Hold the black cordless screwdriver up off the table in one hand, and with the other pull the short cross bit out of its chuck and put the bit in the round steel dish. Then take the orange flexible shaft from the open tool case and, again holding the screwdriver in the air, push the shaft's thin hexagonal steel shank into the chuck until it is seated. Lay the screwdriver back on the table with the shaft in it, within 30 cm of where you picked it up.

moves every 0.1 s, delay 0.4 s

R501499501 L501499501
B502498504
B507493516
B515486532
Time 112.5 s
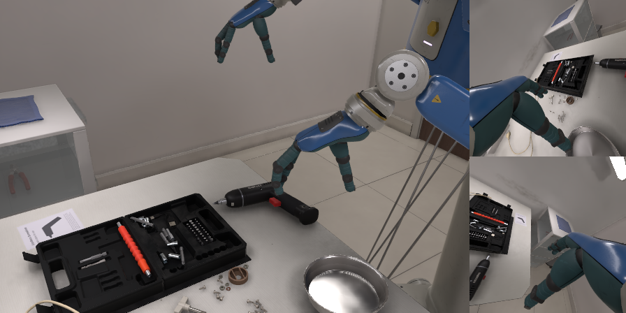C529 R507573498500600500400500504096t515488623i521606624m504606625e549529580 L534599402500600500600500496096t515512623i521394624m504394625e627581364

B523480547
R498500504 B529475560
B534472569
B536471574
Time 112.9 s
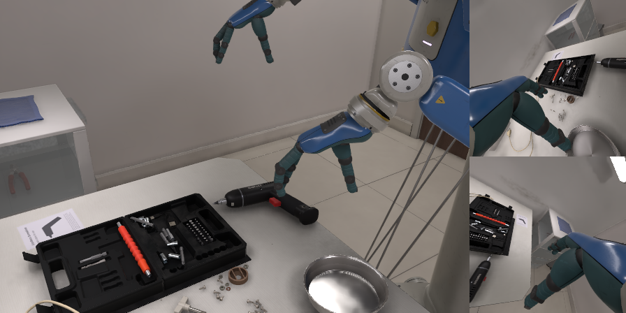C529 R504573495500600500400500499096t515488623i521606624m504606625e542529579 L535599399500600500600500501096t515512623i521394624m504394625e629581367

L501498500 B536471574
B533473569
B530475563
B525479552
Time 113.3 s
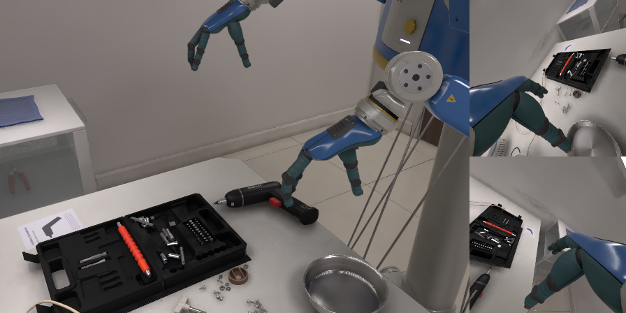C529 R489573483500600500402500481096t515488623i521606624m504606625e510529572 L537599395500600500598500519096t515512623i521394624m504394625e636581379

B518485537
B510492521
hold
hold
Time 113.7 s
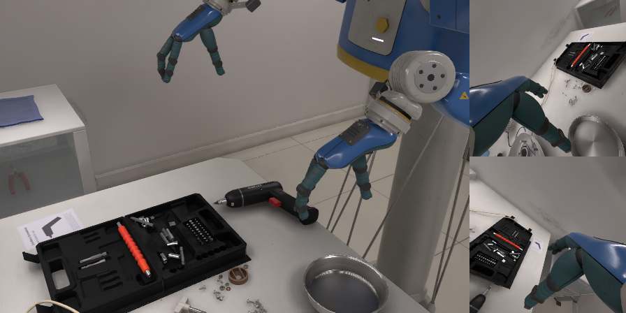C529 R477574467500600500407500463096t515488623i521606624m504606625e482529558 L541599389500600500593500537096t515512623i521394624m504394625e641581392

hold
hold
hold
hold
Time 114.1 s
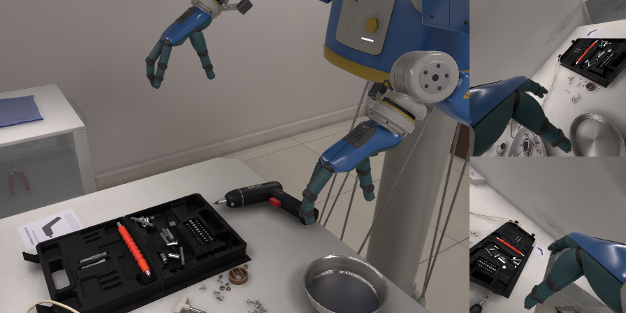C529 R475573463500600500408500460096t515488623i521606624m504606625e477529554 L542599388500600500592500540096t515512623i521394624m504394625e642581394

hold
hold
hold
L501499501
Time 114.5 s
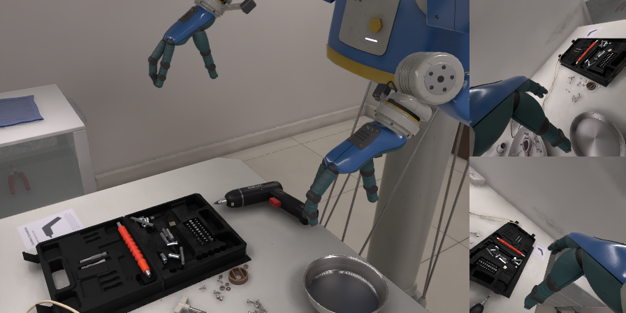C529 R475573463500600500408500460096t515488623i521606624m504606625e477529555 L542599387500600500592500540096t515512623i521394624m504394625e642581394

hold
Li499500500m500507500
Li497500500m500533494
L501498501i495500500m501555473
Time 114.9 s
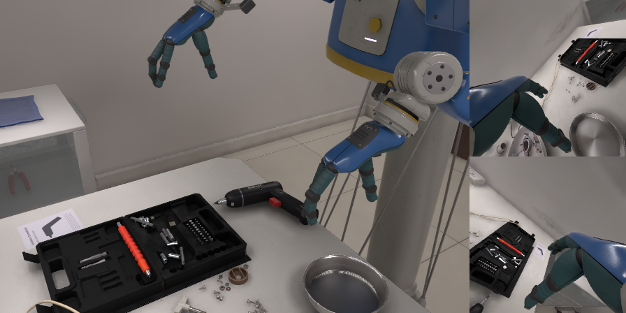C529 R476573463500600500408500460096t515488623i521606624m504606625e477529555 L542599388500600500592500540096t515512623i521394624m504394625e642581394

Li495500500m502549457
Lm502526462
Lm501508479
hold
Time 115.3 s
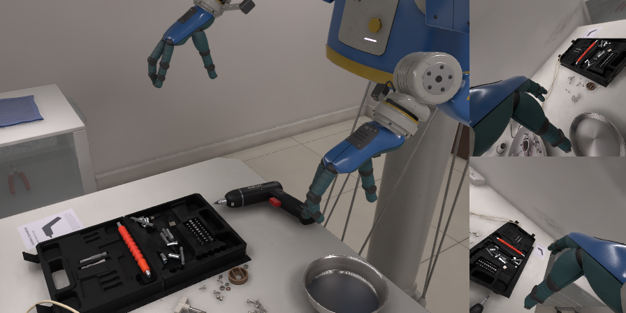C529 R476573463500600500408500460096t515488623i521606624m504606625e477529555 L542599388500600500592500540085t515512623i518395624m504430617e642581394

Lm500501494
Lm500500496
hold
hold
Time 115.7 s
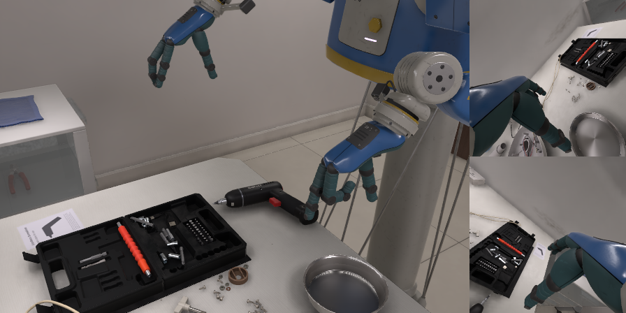C529 R476573463500600500408500460096t515488623i521606624m504606625e477529555 L542599388500600500592500540072t515512623i515395624m506457578e642581394

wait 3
R501499501t500501500i500499500m500499500 L500499502t500499501i500502501
R503502502500502499500t500512501i500488501m500488500 L496500506500500499500t500488501i500517499
R505506503499505498500t500512501i500486501 L491501511501501498500
R508513505498510497500t500514501i500487500m500488500 L482503519501501496500t500488501i500513494
R510519507498514495500t500504501i500498500m500499500 L475506527502502494500t500493499i501513483
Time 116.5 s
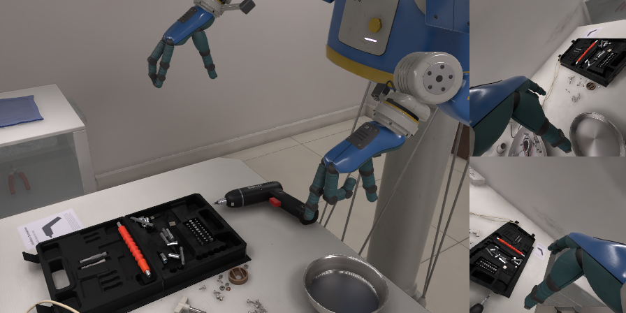C529 R476573463500600500408500460096t515488623i521605624m504606625e477529555 L542599388500600500592500540071t515512623i515395624m506457574e642581394

R512523508498516494500t501518500i500490501m500494500 L469507533503502493500t500496497i501511485
R513524508497517494500t500503500i500497500 L466508536503503492500t500493493i501509491
R515525508497518494500 L465508538503503492500t500489485i501509498
R515525509497518493500t500506499i500495499m500496499 L466508538503503492500t500490484i501512500
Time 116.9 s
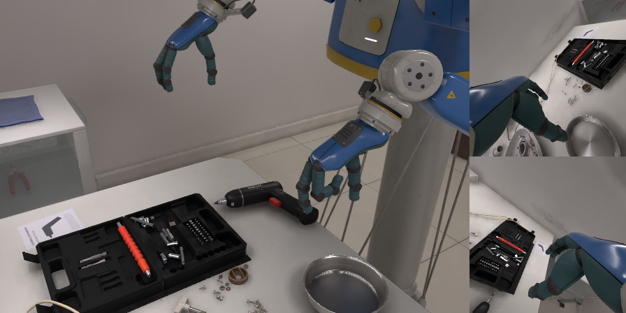C529 R479578464504600498404504471074t515503625i521590625m504593625e478533554 L536601394505600502592494539045t515498625i515418617m506457574e631584391

R515524509497518493500t500498500i500501500m500499500 L466508537503502493500t501491489i502511500
R515524508497518494500e506521498 L466508537503502493500t501491495i501505500
R515525508497518494500e507520499 L466509537503503493500t501489499i500503500
R514525508497518493500e508520500 L466509537503503493500t501490500i500502500
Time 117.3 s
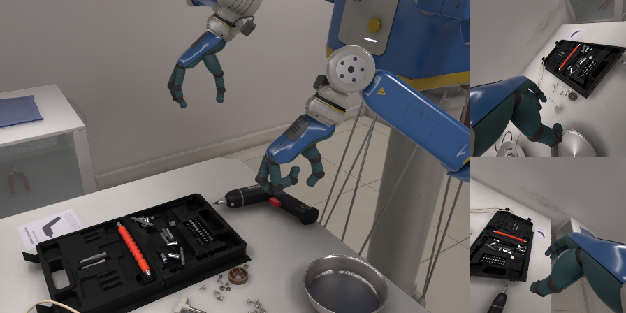C529 R484589467512599492401512495062t515509625i521585625m504588625e479542552 L522605409517598506592482535026t516485611i517431608m506457574e607589390

R515525509498518493500t500499499e506516501 L466509537503503492500t501491500
R515525508498518493500e504511501 L466508537503503492500t500498498i501506497m500500499
R515525508497518494500e506513502 L469508535502502493500t500500499i500501500m501500500
R515525508497518494500 L472507531502502494500t501499500
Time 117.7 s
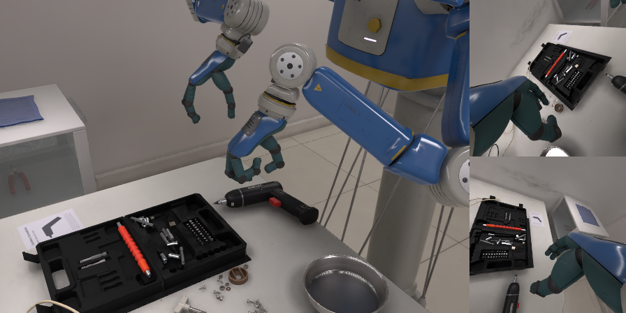C529 R490599470518597484404521520065t515507625i521587626m504588625e482551552 L508609424528596509591471531012t517474607i518437608m506457574e586591397

R518527509499517494500 L478503525502501496500t500497501m500500501
R520529508502516496500 L484498517501499495500t501494498i501506497m500500499
R521533508504516497500 L490493510t500499500i500499500m499500500
R521537508506516497500
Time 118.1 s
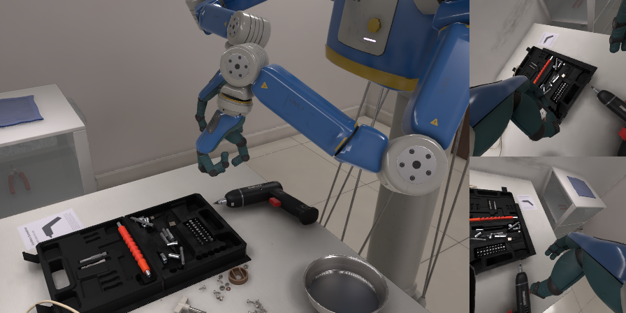C529 R495609472524593472416534542066t515506624i521587626m504588625e485556556 L496614437537592510589462525007t517470606i518440608m507457574e570590405

R521541509508516497500 L495485502503497495500
R522545511509516495500 L494481501
R522548512510516493500
R501499500500500500500 L501499500500500500500
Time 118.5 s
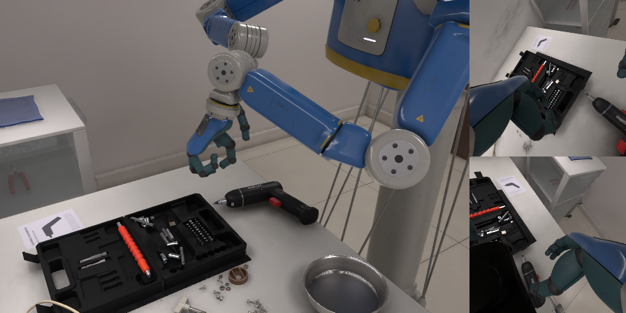C529 R500615474525587457433548557066t515506624i521587626m504588625e491565561 L493618441537593506589463525004t518467606i518440607m506457574e568590408

R497493498501495502500 L500496501504500500500
hold
hold
hold
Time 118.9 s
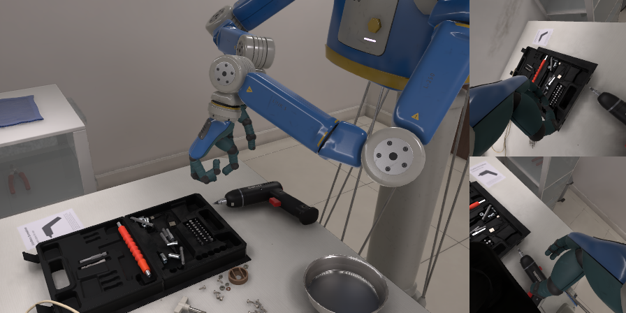C529 R505621477521583448445554564066t515506624i521587626m504588625e497570566 L493620441534594492590469530005t518468606i518438608m506457574e566589408

L504501495
L506500491
L508501484
R501499500 L510502477501500500500
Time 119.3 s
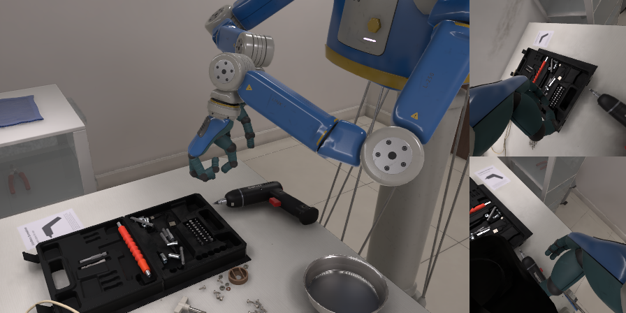C529 R503619475521584450442552563066t515506624i521587626m504588625e495570564 L493620441538593498589464528005t518468606i518438608m506457574e567590408

R504504501501502498500 L510499469503500499500
R508511503502505497500e503505500 L509494464505500499500
R513520507503510495500e508510500 L507488462508499498500
R517526509504513494500 L506485462509499498500
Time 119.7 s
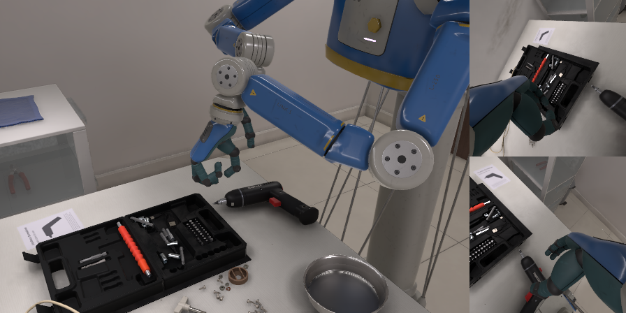C529 R503619475521584451442551563066t515506624i521587626m504588625e495570563 L496621435538592500589464528005t518468606i518438608m506457574e571590404

R519529510504514493500 L504486470508499498500
R518529510504513493500 L503490480505499498500
R514522508503510495500 L502494491503499499500
R510515505502507497500
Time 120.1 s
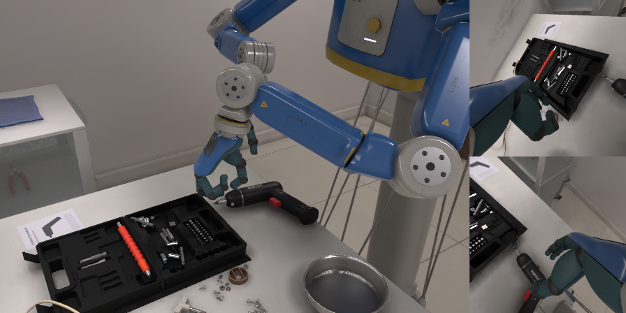C529 R508627477521585451453552571066t515506624i521587626m504588625e498574564 L499618421540591509588459525005t518468606i518438608m506457574e576588397

R505507503501504499500 L501499500500500500500
hold
hold
hold
